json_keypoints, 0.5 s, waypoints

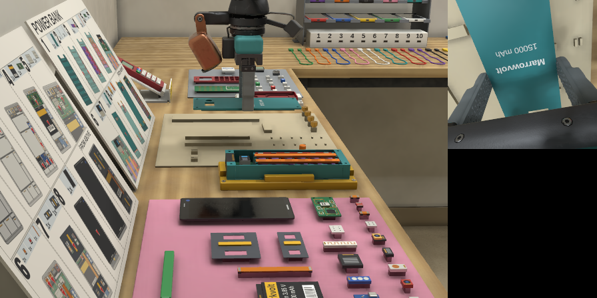R 792 -360 915, 0 0 -100, -23 97 0, 77. Camera 605 818 1208, 18 -93 -31, -98 -19 1
{"arm": {"points": [792.5, -360.3, 1034.6, 803.7, -407.6, 914.6, 781.1, -313.2, 914.6]}}

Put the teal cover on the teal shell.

{"arm": {"points": [722.1, -240.1, 1020.0, 731.7, -282.5, 900.0, 712.1, -197.8, 900.0]}}
